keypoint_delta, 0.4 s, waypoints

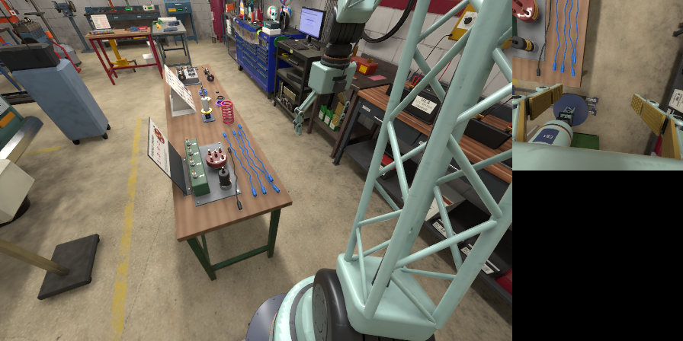R 250 434 664, 0 100 0, 93 0 36, 165. Camera 1585, 0 72 70, 100 0 0

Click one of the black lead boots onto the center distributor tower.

R442537519565504555436492508
